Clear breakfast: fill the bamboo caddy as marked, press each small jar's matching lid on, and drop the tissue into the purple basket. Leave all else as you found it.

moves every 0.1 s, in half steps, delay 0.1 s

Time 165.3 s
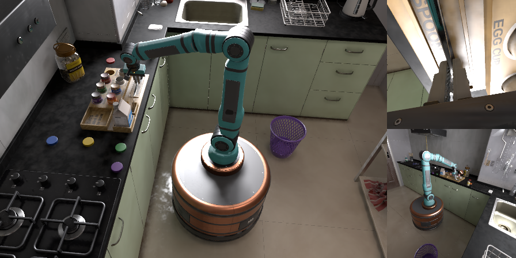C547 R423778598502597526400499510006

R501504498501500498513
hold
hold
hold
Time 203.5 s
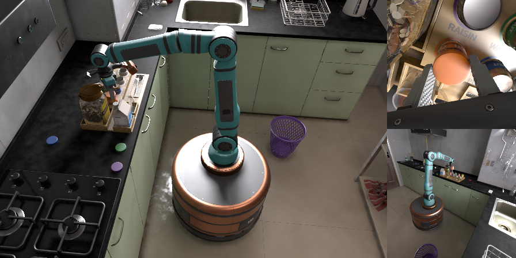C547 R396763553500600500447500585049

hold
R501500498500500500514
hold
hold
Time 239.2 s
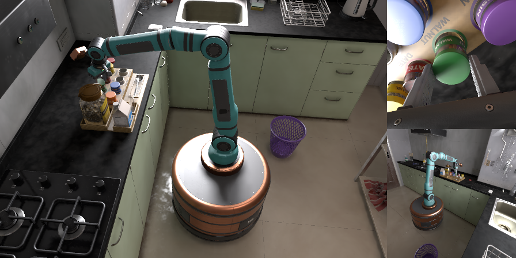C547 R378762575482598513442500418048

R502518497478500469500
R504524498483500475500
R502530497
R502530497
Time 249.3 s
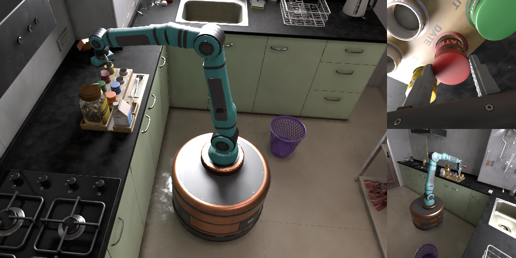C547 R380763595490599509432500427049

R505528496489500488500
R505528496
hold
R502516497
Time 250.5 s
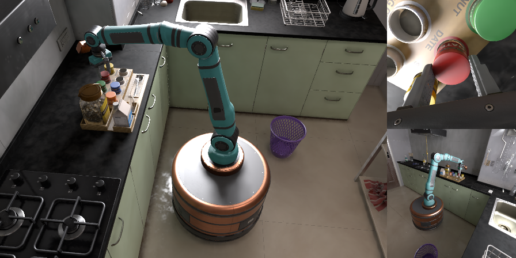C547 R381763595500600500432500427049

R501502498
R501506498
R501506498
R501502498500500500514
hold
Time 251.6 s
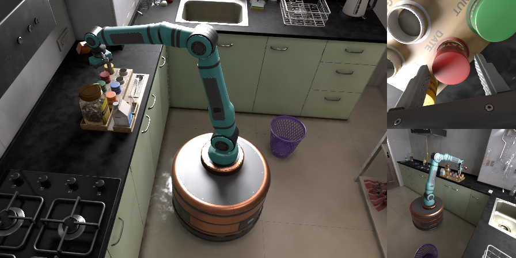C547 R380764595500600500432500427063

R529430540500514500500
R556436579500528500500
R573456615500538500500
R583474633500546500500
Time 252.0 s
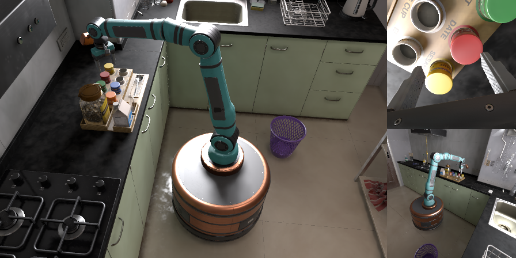C547 R387754606500600499423500436080

R583490640500552500500
R582496642503558499500
R580498644503562499500
R577498646503564499500
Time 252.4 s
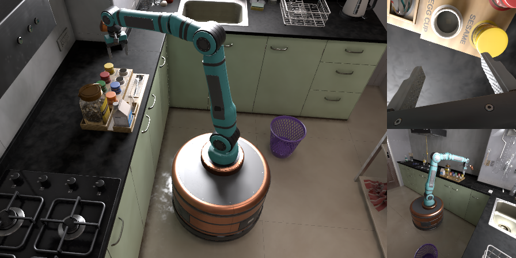C547 R399752627500600499409499459080

R572498645501568498500
R568500645501570498500
R565500645501572498500
R561498648503572499500
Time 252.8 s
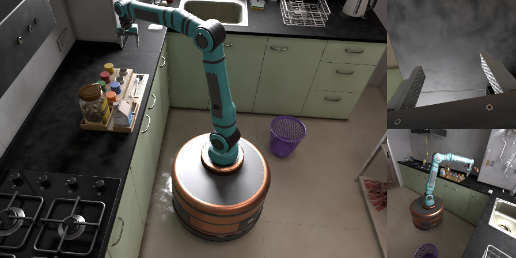C547 R410752651500600499400500497080

R558498648501572498500
R555498649501574498500
R552500651501574498500
R549500652501574498500
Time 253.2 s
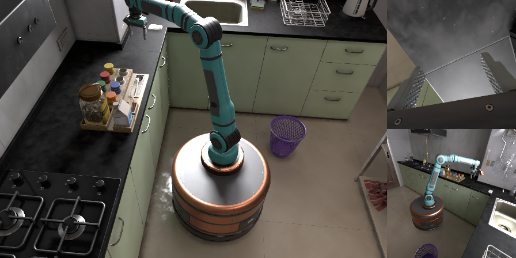C547 R421752679500600499410500543080

R544498651503572499500
R542498652503572499500
R539498652501570498500
R537500656501568498500
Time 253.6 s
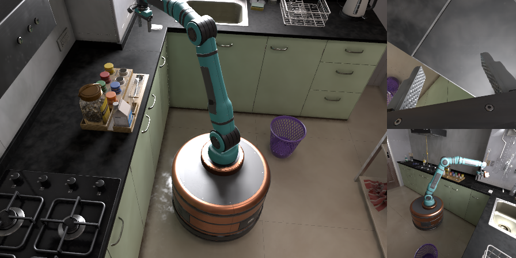C547 R427752702500600500432500573080

R534504659501566498500
R532506660501564498500
R527514659502560501500
R523524658502554501500
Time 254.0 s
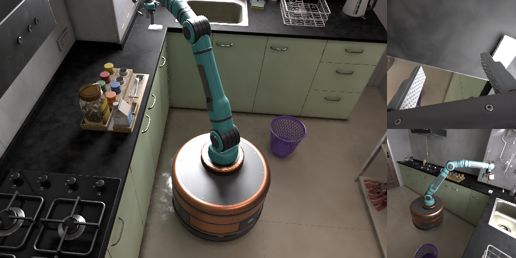C547 R432753728500600499464501593080

R521542647502548501500
R515558630500542500500
R510564590500532500500
R505558551501520498500
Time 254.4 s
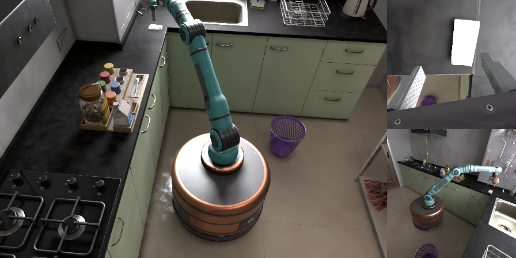C547 R435763754500600499494501600080

R503536521503510499500
hold
hold
R501498498500500500500
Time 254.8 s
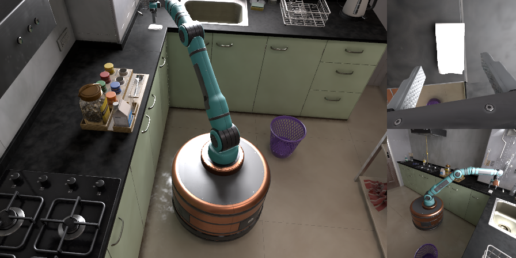C547 R435767757500600500498500600080

hold
hold
R503516495500492500500
R503538492500486500500
R503560492500486500500
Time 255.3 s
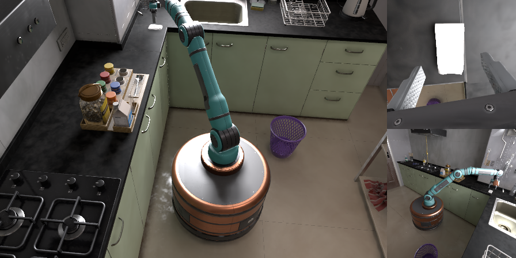C547 R435768757500600500497500600080

R502570494
R502562497
R502548497
R502526497
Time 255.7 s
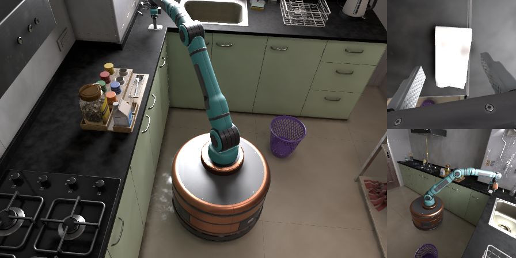C547 R435779757500600500491500600080

hold
hold
R502496497500500500460
R501496498500500500460
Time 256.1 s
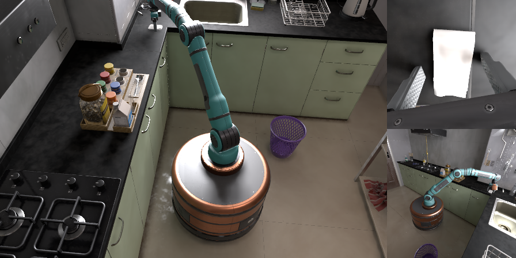C547 R435783756500600500491500600080

R501496498500500500460
R501496498500500500490
R501496498500500500490
R502496497500500500490
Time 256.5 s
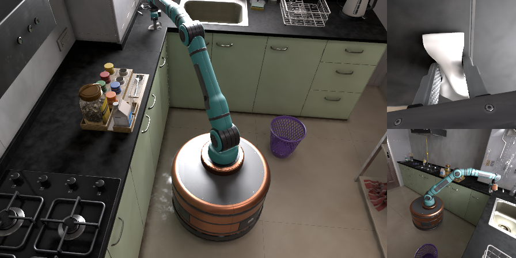C547 R435783756500600500491500600039

R502496497500500500490
R502496497500500500490
R501496498500500500490
R501496498500500500494
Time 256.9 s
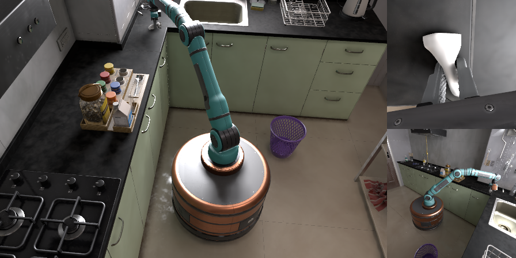C547 R435783756500600500491500600013

R501496498502500501494
R501496498502500501495
hold
hold
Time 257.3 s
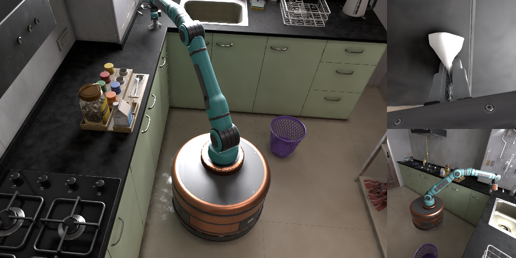C547 R435783756500600500491500600004

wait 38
R501470498
R507440497
R530410486
R562398471
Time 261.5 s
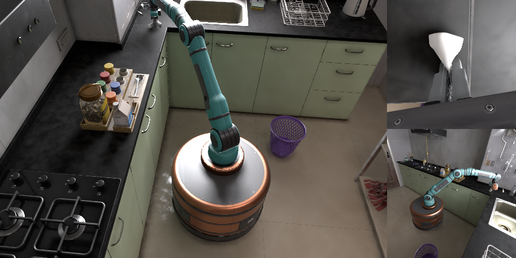C547 R435779756500600500491500600004

R600416453
R628442440498500499500
R646470433
R655486432
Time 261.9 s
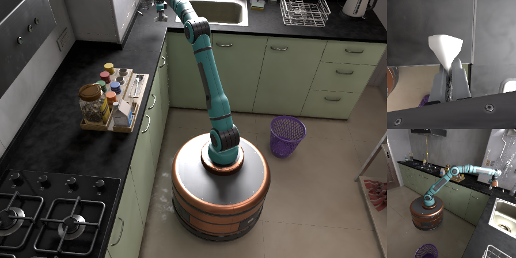C547 R449766751500600500491500600004

R656494430
R654496429501500498500
R650496431
R640496436
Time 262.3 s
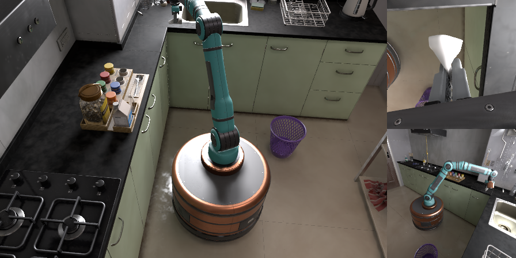C547 R478764738500600500491500600004

R613496448
R583498461499500497500
R548498479
hold
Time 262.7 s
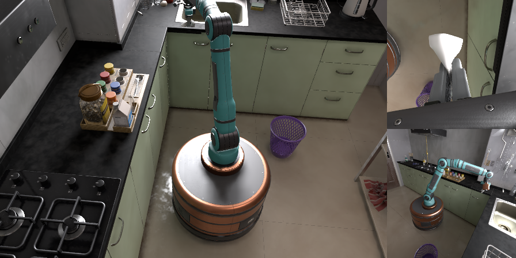C547 R495764731500600500491500600004

R508496496
hold
hold
hold
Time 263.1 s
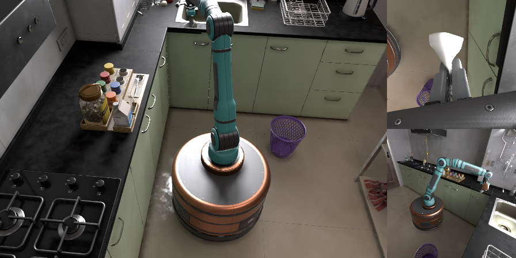C547 R497764729501600500491500600004

R524508489
R550520478
R585536462501500498500
R609548450
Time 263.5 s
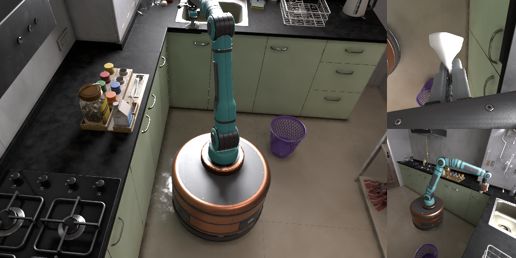C547 R502767728502600500491500600004

R627558442
R635562440499498497500
R636566439
R636568439
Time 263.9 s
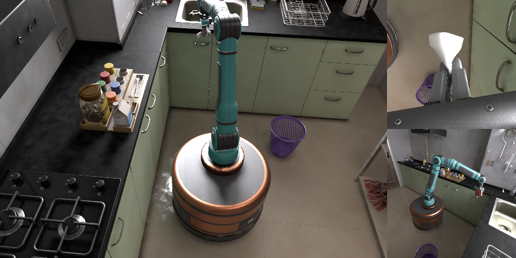C547 R523777719502600500491500600004

R636568439501500496500
R635568440
R635568440
R635570440502498497500
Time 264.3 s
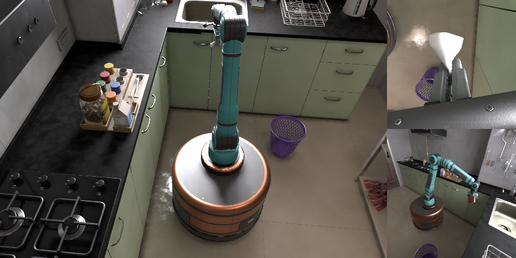C547 R545788709504600500490500600004

R633572439
R632574441501498496500
R632576441
R631578442
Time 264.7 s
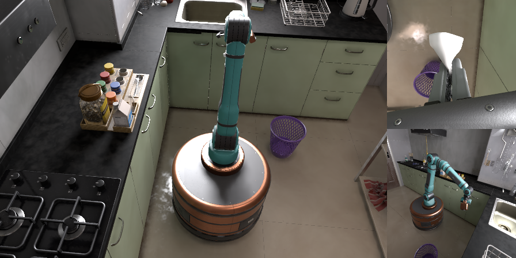C547 R567801699505600501489500599004

R629578441501498496500
R628578443
R628580443
R627582445501500496500
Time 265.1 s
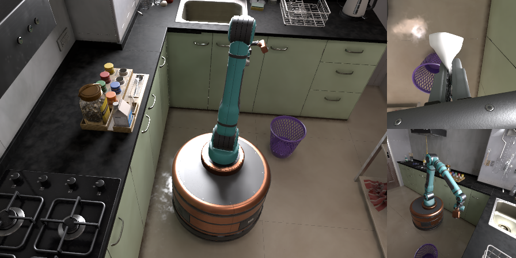C547 R589815690506600501489500599004

R625586444
R624588445501498496500
R624590445
R622590446501498496500
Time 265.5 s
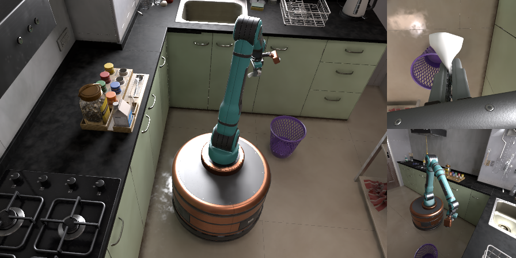C547 R610829681507600501488500599004

R621594447
R618596448
R618600448501498496500
R615602449
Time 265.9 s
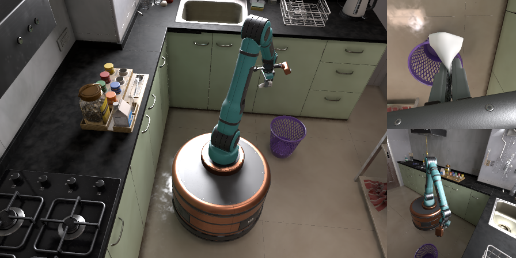C547 R630845672508600501488500599004

R613604452
R612608454501500496500
R609612454501500496500
R605614456501498496500
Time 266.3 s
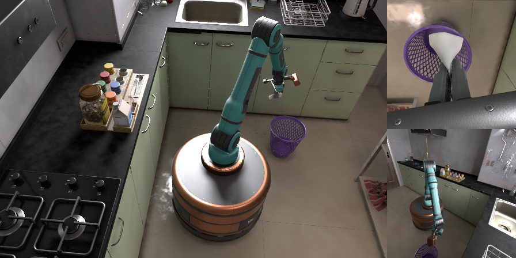C547 R649863664510600502487500599004

R600618458501498496500
R597622458
R590628461501500496500
R586630463501498496500
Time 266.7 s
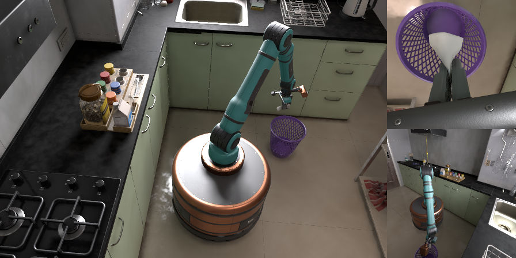C547 R668886656511599502486500599004

R576630468
R566622472
R551600481501500496500
R535572487
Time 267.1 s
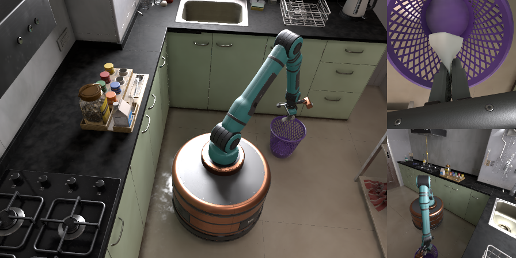C547 R679905651512599502485500599004

R519540493
hold
hold
hold
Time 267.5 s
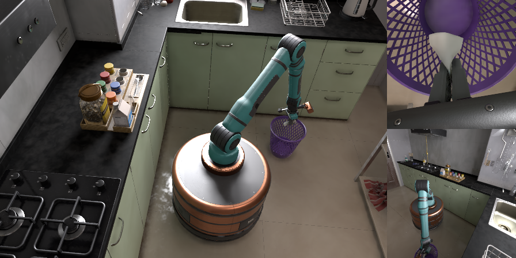C547 R682912650514599502485500599004

hold
hold
hold
R497498501
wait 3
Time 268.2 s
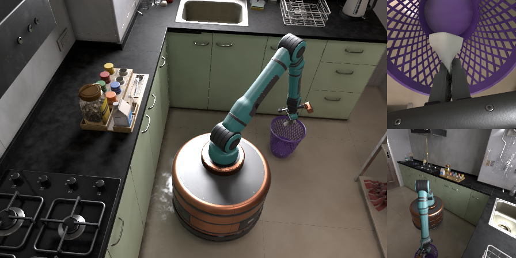C547 R682912650514599502485500599004

R500496500500500500540
R500496500500500500540
R500496500500500500540
R498498499500500500536
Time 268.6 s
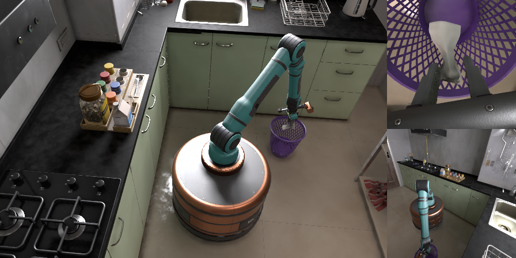C547 R682912650514599502485500599044

hold
hold
R497492501
R493476500501500503500
